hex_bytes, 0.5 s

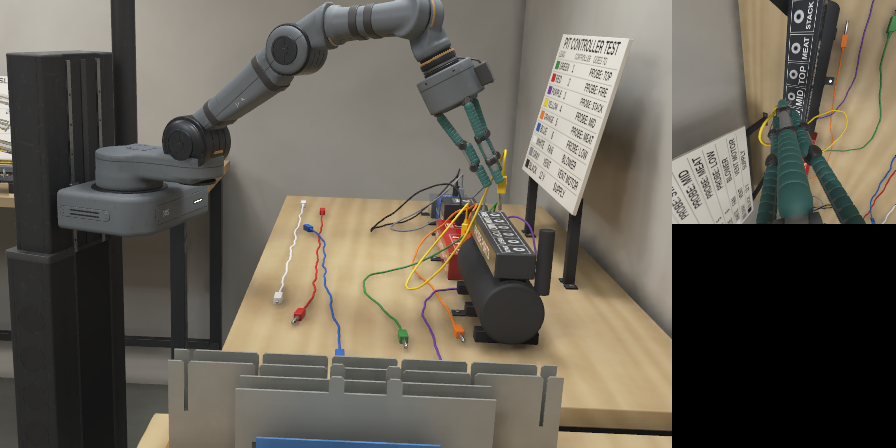R 276 248 1411, 48 87 -11, -66 27 -70, 16. Base. Camera 1347, 1 23 97, 100 -3 0

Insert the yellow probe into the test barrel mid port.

7FF7FE8707F78077FDFF6800800800
